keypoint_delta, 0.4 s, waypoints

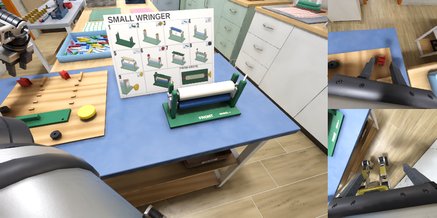R 279 146 49, 0 100 0, 85 0 -53, 110. L -594 316 513, -57 82 7, 13 0 99, 42. Base. Head 32 47. Camera 1266, 0 73 68, 100 0 0

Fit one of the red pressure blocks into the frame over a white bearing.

R500500500 L486544504499500499500500499 B500500500
